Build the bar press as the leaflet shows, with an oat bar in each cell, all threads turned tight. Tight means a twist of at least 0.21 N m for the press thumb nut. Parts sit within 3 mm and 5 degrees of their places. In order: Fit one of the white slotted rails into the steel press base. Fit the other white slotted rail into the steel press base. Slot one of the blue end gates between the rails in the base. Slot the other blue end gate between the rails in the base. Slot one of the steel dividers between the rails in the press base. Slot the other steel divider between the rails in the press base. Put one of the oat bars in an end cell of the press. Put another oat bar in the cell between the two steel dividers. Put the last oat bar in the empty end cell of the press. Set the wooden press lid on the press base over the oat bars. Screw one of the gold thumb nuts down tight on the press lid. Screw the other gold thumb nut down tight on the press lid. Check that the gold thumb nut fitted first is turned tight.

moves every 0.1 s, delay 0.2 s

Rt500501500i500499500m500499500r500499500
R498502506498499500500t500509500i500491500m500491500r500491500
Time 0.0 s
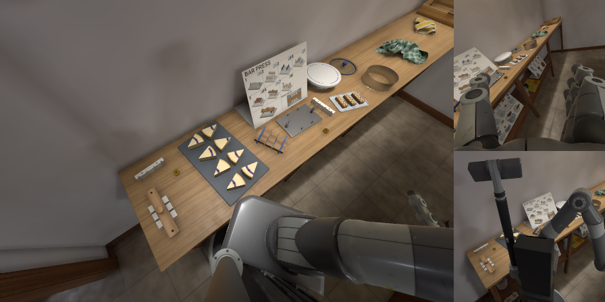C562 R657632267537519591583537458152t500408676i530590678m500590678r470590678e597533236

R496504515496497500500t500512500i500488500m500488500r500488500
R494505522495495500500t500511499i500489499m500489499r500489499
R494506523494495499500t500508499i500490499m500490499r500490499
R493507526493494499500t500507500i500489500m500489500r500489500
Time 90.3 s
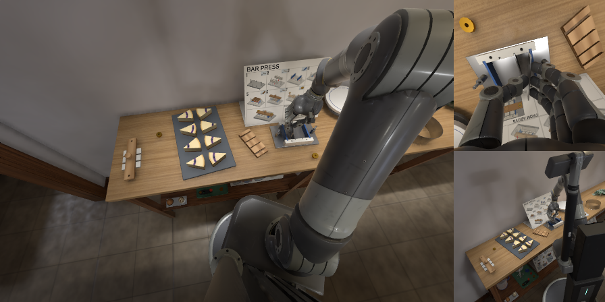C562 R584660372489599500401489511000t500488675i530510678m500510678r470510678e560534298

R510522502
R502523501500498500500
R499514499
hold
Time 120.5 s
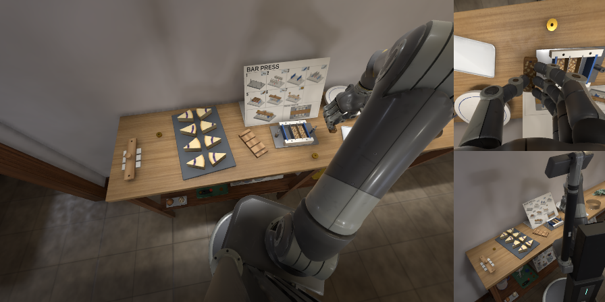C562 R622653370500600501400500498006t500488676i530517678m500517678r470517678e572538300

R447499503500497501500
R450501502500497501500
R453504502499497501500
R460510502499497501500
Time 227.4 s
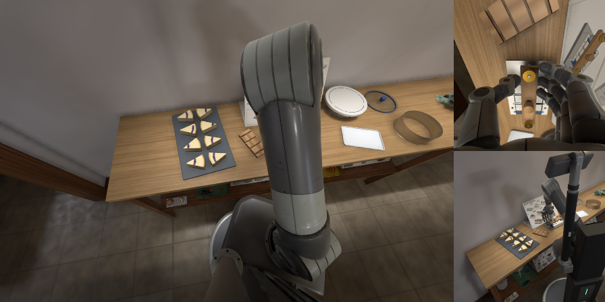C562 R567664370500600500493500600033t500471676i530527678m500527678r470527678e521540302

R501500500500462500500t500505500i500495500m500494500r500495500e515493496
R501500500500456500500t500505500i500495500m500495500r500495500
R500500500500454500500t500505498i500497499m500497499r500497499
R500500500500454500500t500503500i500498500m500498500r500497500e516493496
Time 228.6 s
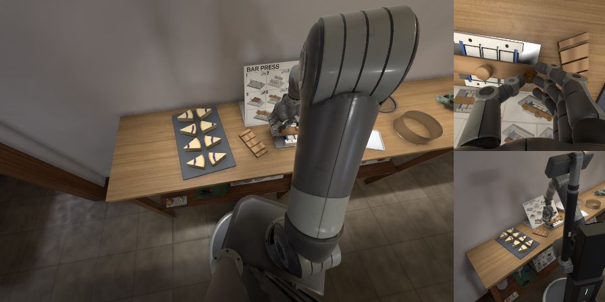C562 R567665370500600500404500470015t500480675i530519678m500518678r470519678e541534299

R500503500500483500500
Rm500500501
R501502499500500500500
hold
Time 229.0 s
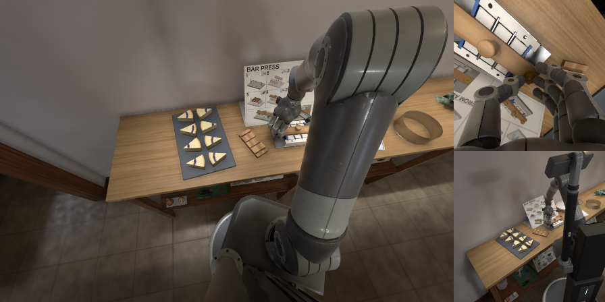C562 R567666371500600500428500431016t500479676i530519678m500519677r470519678e545533298

Rt500504500i500496500m500498501r500496500
R501503500t500505500m500496501r500495500
Ri500495500e504501501
R501504500500502500500t500505500i500495500m500495500r500495500
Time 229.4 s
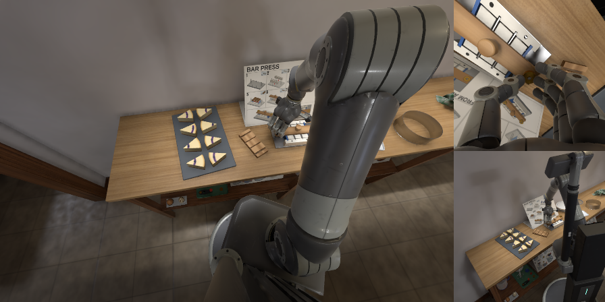C562 R567666370500600500428500430016t500479676i530519678m500518678r470519678e545533298

R502504500500504500500t500505500i500495500m500494500r500495500e504501501
R501504500500513500500t500505500i500495500r500495500e501501502
R501505500500525500500t500506499i500495500r500495500
R501505500500539499500t500506500i500495500m500492499r500496500
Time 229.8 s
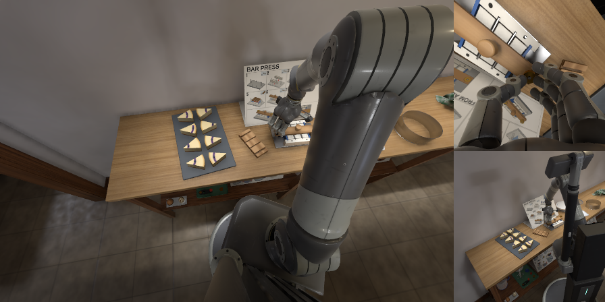C562 R567666371500600500427500431012t500483676i530513678m500518678r470513678e547533298

R501506500499551499500
R501506500500556500500t500501500
R501506500500556500500m500491498e481506506
R501506500500557500500e478507507
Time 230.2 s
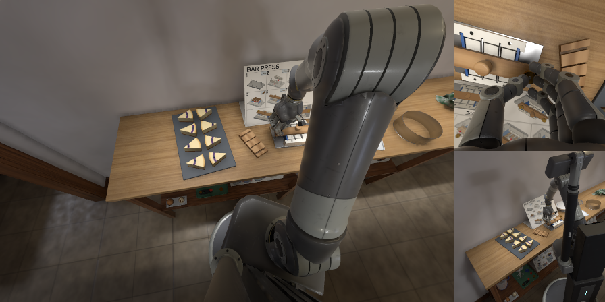C562 R567665371500600500402500479007t500487677i530507678m500518680r470508678e544533299

R501506500499559500500m500491498e479508507
R501506500499560500500m500491498e479509508
R501506499499559499500e477509507
R501506499500559499500e476510507
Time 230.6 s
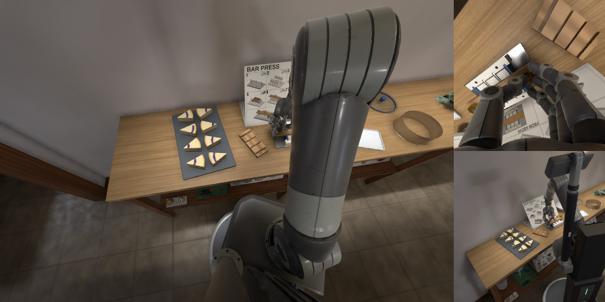C562 R567665371499600500420499560007t500486677i530506678m500516680r470507678e536535300

R501506499500559500500m500491498e475512508
R501506499499559500500t500504498i500499500m500495498r500499500e473514509
R500506499499560500500t500512495i500495498m500491496r500495498e472516509
R500506498499560500500t500520491i500491496m500487495r500491496e470518508
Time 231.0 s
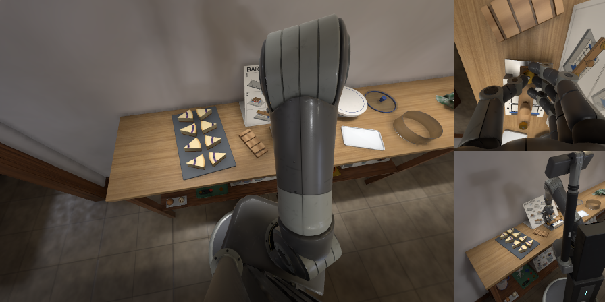C562 R567665371499600501495499600007t500486677i530506678m500516680r470507678e526539302

R500505499500559500500t500524488i500490495m500484494r500490495e469521509
R500505500499559499500
R500505500499559499500
R500505501500559500500i500499500
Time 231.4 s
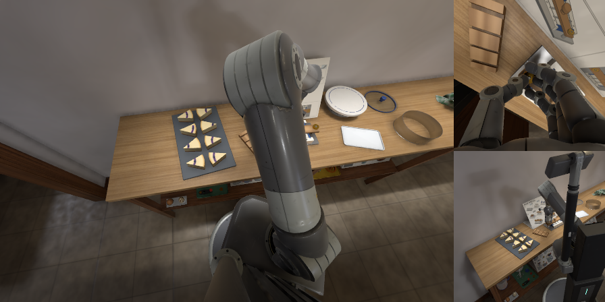C562 R567665370499600501575500567006t500487676i530499675m500516679r470499675e514545305

R501505501500559500500e471533512
R501505501499559501500e471537513
R501505501500559500500
R501505500500559500500
